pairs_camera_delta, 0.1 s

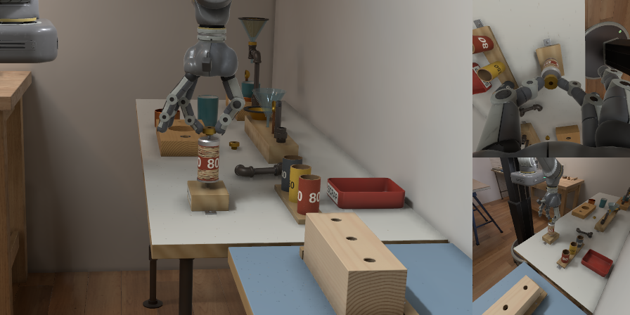R -58 -72 1678, -4 97 24, -99 -6 10, 23, tips 0 -25 175, 30 95 176, 0 22 178, -30 95 176. Camera 1330, 3 -97 -24

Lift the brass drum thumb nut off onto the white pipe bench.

position x=+0 y=-4 z=-1 rotation rx=+0.0 ry=+0.6 rz=+0.1 grip=-15 thumb thumb_x=+0 thumb_y=+10 thumb_z=-3 index index_x=+0 index_y=+1 index_z=+0 middle middle_x=+0 middle_y=-18 middle_z=-7 ring ring_x=+0 ring_y=+0 ring_z=+0
